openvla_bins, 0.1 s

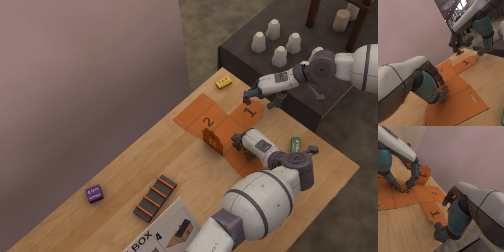R 238 -74 1357, -27 49 83, -96 -15 -22, 37, tips 23 19 142, 23 97 143, 9 54 93. L 187 74 1291, -19 23 95, 67 74 -5, 15, tips 22 -41 153, 30 -76 155, 6 -77 154. Base. Camera 1192, -8 -50 -86

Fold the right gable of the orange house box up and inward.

128 128 129 128 128 128 78 128 128 128 128 128 128 128 128 128 128 128 128 128 128 128 81 128 128 128 128 128 128 128 128 128 128 128 128
